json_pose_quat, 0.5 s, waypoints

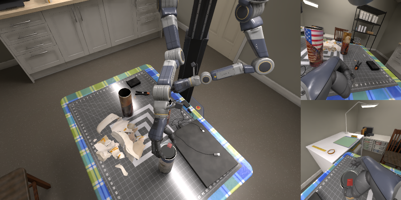R 763 -78 233, 30 53 -79, 87 -50 0, 65, tips 14 7 124, 25 88 125, 6 87 125, -10 43 58, -22 41 53. L 255 -132 101, -40 -68 -62, -80 59 -13, 0, tips 21 -44 80, 18 -46 124, 6 -44 74, -10 -40 66, -22 -39 59. Camera 1061 -92 909, -62 -13 -77, -21 98 0
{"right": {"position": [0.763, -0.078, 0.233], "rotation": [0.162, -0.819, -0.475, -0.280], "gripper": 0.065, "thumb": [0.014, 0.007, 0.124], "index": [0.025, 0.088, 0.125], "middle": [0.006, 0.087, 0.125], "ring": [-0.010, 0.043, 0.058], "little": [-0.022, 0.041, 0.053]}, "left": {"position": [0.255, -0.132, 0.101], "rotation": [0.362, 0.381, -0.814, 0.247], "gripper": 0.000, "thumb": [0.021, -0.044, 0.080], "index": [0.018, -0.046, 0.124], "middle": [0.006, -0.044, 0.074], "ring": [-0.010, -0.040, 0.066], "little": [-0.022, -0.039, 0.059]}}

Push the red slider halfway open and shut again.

{"right": {"position": [0.767, -0.071, 0.229], "rotation": [0.168, -0.815, -0.473, -0.290], "gripper": 0.050, "thumb": [0.016, 0.015, 0.124], "index": [0.024, 0.082, 0.125], "middle": [0.007, 0.084, 0.125], "ring": [-0.011, 0.043, 0.058]}, "left": {"thumb": [0.021, -0.044, 0.081], "index": [0.017, -0.047, 0.124], "ring": [-0.010, -0.040, 0.067]}}
